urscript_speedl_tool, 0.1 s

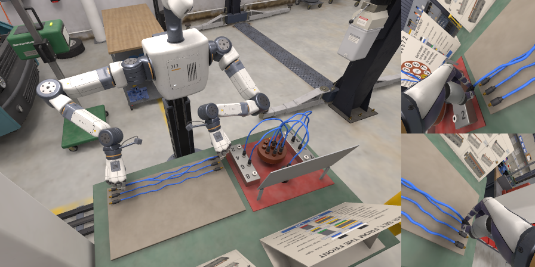R -367 811 467, -17 98 -6, 32 -1 -95, 3, tips 16 35 124, 16 60 126, 6 45 63, -10 43 56, -22 42 50. L 61 812 616, 17 98 6, -33 0 94, 2, tips 15 -35 125, 16 -59 126, 7 -45 63, -10 -43 56, -22 -42 51. Base. Camera 902, -3 73 68, 100 4 0

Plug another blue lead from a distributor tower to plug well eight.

speedl(in_tool([0.108, -0.039, -0.069, 0.07, 0.63, -0.04]), a=5) # right
rq_move(255) # right
set_thumb([0.000, 0.000, 0.000]) # right
set_index([0.000, 0.000, 0.000]) # right
set_middle([0.000, 0.000, 0.000]) # right
set_ring([0.000, 0.000, 0.000]) # right
set_little([0.000, 0.000, 0.000]) # right
speedl(in_tool([-0.062, 0.045, -0.056, -0.01, 0.67, -0.08]), a=5) # left
rq_move(255) # left
set_thumb([-0.001, 0.020, 0.011]) # left
set_index([-0.011, -0.019, 0.018]) # left
set_middle([0.000, 0.000, 0.000]) # left
set_ring([0.000, 0.000, 0.000]) # left
set_little([0.000, 0.000, 0.000]) # left
set_base([0.000, 0.000, 0.00])
